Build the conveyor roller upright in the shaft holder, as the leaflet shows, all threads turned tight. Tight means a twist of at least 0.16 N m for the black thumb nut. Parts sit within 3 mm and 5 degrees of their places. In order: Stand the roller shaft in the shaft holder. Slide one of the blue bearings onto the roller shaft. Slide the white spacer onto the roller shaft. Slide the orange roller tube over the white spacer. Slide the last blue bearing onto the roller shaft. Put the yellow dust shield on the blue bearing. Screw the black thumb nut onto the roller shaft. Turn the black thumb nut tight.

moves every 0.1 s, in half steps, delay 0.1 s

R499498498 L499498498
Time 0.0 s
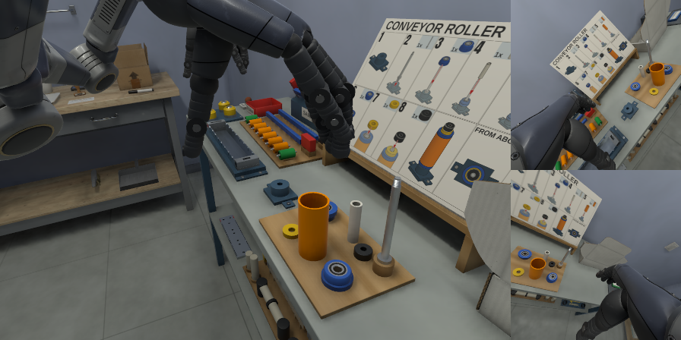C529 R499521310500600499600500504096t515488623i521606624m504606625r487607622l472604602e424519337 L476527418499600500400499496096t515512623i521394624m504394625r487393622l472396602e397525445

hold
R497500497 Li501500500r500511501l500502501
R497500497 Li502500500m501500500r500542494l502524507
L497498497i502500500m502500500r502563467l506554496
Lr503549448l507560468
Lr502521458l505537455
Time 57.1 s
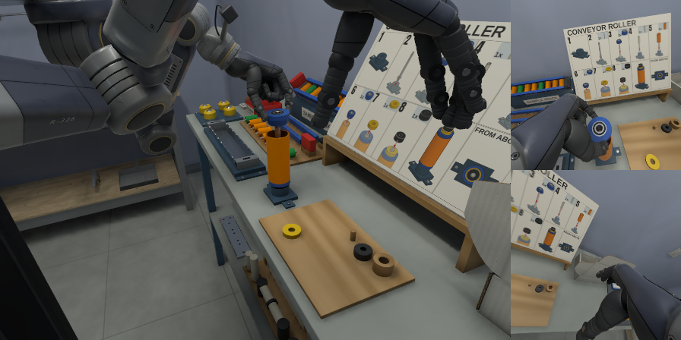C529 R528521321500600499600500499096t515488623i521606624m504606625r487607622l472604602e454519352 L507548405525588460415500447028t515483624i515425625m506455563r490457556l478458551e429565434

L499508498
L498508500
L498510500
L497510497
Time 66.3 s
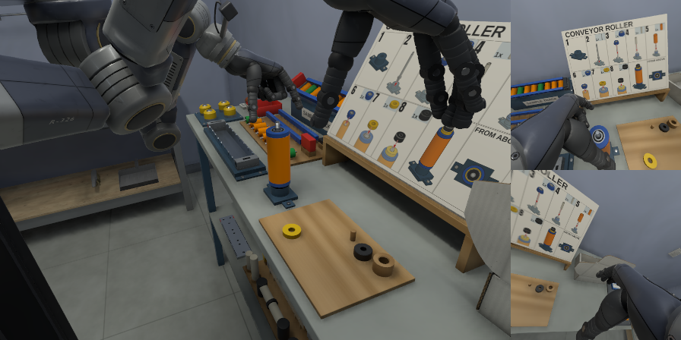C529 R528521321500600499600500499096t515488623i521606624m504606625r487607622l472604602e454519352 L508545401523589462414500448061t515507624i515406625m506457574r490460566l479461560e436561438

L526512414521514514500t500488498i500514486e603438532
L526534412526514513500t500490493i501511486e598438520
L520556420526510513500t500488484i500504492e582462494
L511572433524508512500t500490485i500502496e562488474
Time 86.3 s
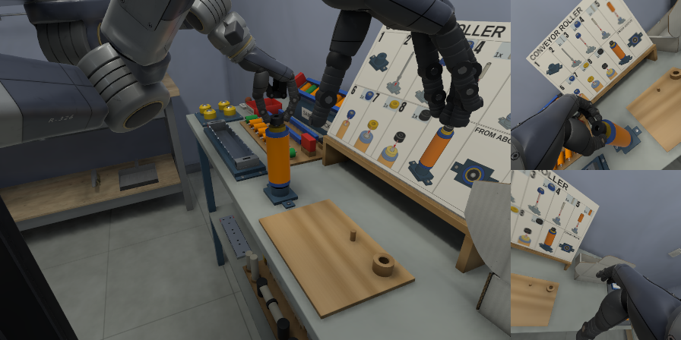C529 R528521321500600499600500499096t515488623i521606624m504606625r487607622l472604602e454518352 L506549404499600500400499493024t517472624i524434625m506432625r490460564l479461558e431498464

L500498498500580498500i499508498r500500497l501499497
L500496498499580498500t499486496r500500497
L500496500498580500500l500500498e489540501
L500498500500584498500r500500497l500500498e512530501
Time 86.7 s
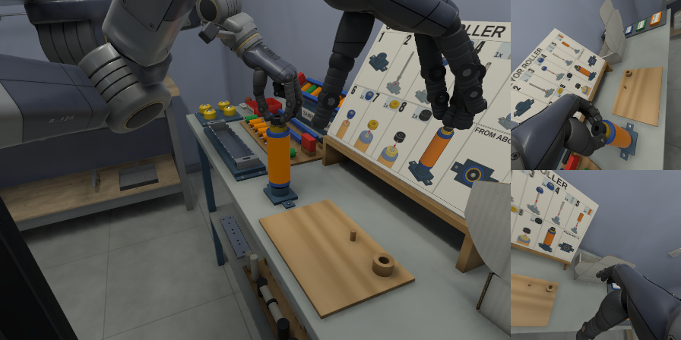C529 R528521321500600499600500499096t515488623i521606624m504606625r487607622l472604602e454518352 L507549405499600500418499558023t517472624i524435625m506433625r490460561l479460555e423507464

L500498498500588498500
L499498498500592500500t498486496r500499497l500499498
L499498498500598500500e578524493
L499498498500600500500
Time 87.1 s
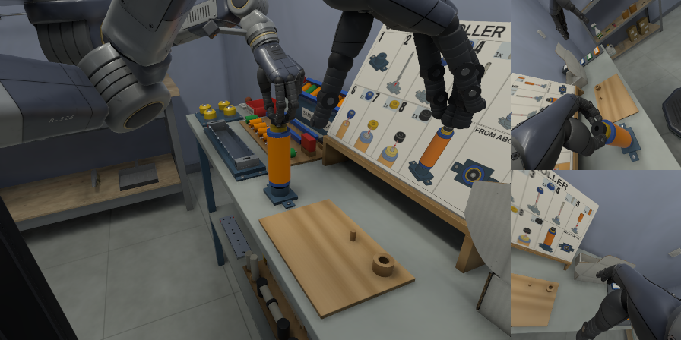C529 R528521321500600499600500499096t515488623i521606624m504606625r487607622l472604602e454518352 L507549405500600500467500594023t516472624i524435625m506433625r490459558l478459553e434514463

L499498496502600499500t499488497r500499499l500500499e595500482
L499498496502602499500t499494499i499503499m500503499
L497498497502600500500t500501500i500499500m500499500r500500501l500500501e594480472
L497498497501570502500t500501500i500498500m500498500r500501501l500500501e563474479
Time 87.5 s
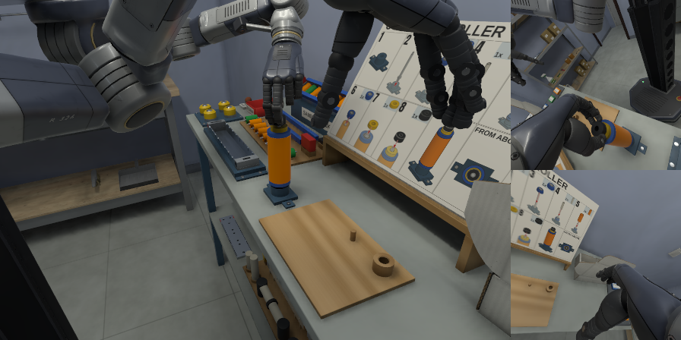C529 R528522321500600499600500499096t515488623i521606624m504606625r487607622l472604602e454518352 L507549405501600500541500591025t516473625i524434625m506432625r490459557l478459552e454513458

L499498498502530500500t500502500i500497500m500497500
hold
Lm500499500
Lm500501500
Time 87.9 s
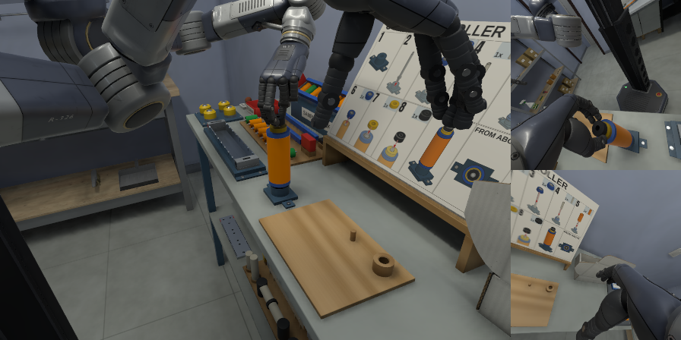C529 R528521321500600499600500499096t515488623i521606624m504606625r487607622l472604602e454518352 L507548405500600500553500585029t516475625i524431625m506429625r490460558l478459553e457511457

hold
L499500498500470500500e479500509
L497498497500428500500
L494496499500406500500e413506528
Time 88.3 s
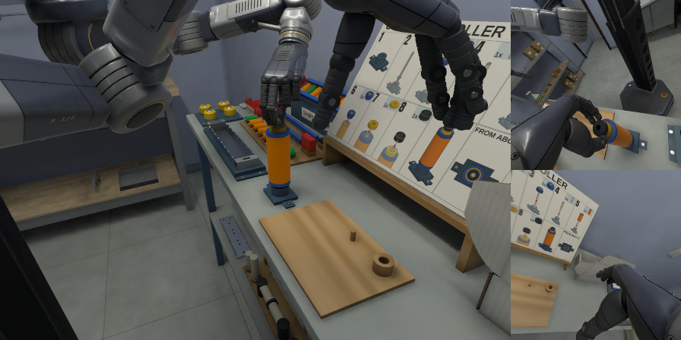C529 R529522321500600499600500499096t515488623i521606624m504606625r487607622l472604602e454518352 L507549404500600501520499598029t516475625i524431625m506430625r490460558l478459553e451512460

L494496499500402500500
L496498499500402500500e409494517
L499498496498402500500e410480513
L499498496498404500500t499501500r500500502l500500502
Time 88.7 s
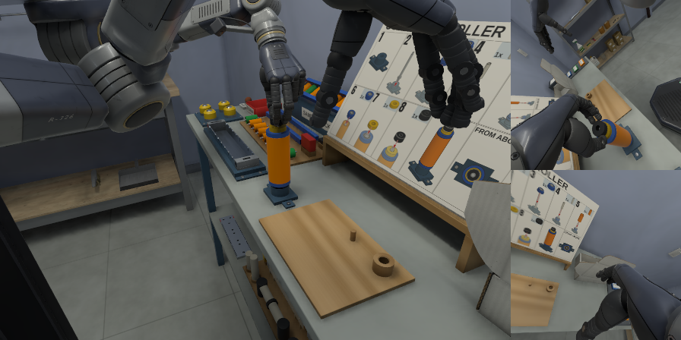C529 R528521321500600499600500499096t515488623i521606624m504606625r487607622l472604602e454518352 L507549405500600500455499589029t516475625i524431625m506431625r490460558l478459553e431509464

L499498498500408500500l500500503
L499498498500414500500e462434497
L497498495498420500500r500500502
L497500495498424500500l501500502e501446494
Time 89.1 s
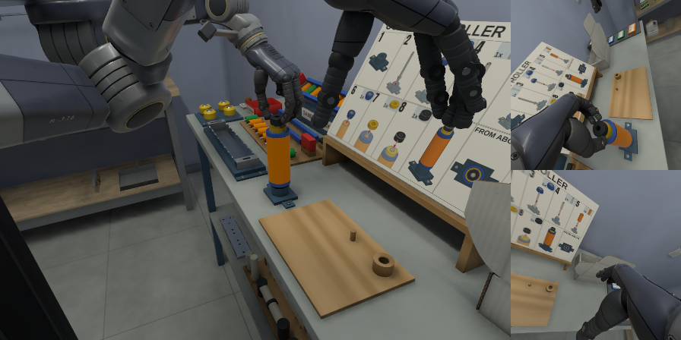C529 R528521321500600499600500499096t515488623i521606624m504606625r487607622l472604602e454518352 L507548405500600500410499543030t515476625i524431625m506431625r490460560l478459556e422496463

L497500497498424500500r500500502e527496498
L499498498500422500500r500500502e558544506
L500498498500418500500r500500502l500500501e588544501
L500498498500412500500r500500502l500501501
